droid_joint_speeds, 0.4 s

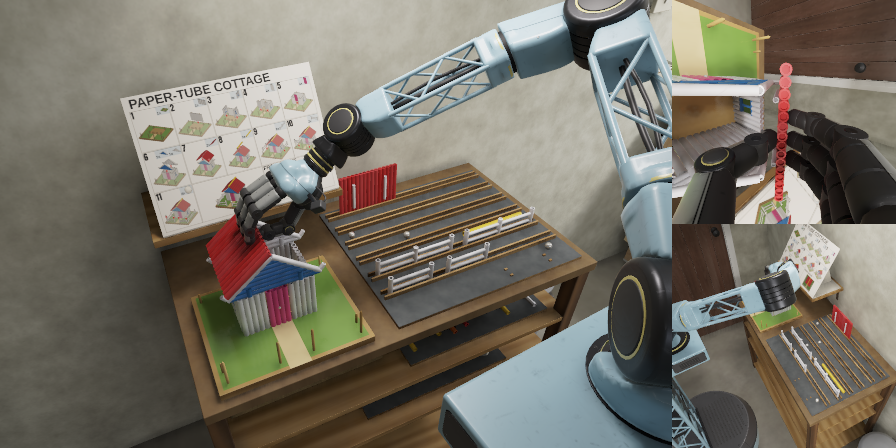R joints 39 68 66 108 -14 24 -74, 707 287 243, 6 79 -61, 4 61 79, 7, tips 0 -19 175, 30 11 178, 0 11 178, -30 11 178. Torso joints 605. Base. Camera -77 489 870, 70 -35 -62, -47 -88 -3

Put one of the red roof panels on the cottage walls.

[0.01, 0.05, 0.00, -0.01, -0.02, 0.01, -0.04, 1.00, 0.000, 0.000, 0.000, 0.000, 0.000, 0.000, 0.000, 0.000, 0.000, 0.000, 0.000, 0.000, 0.000, 0.000, 0.000, 0.000]
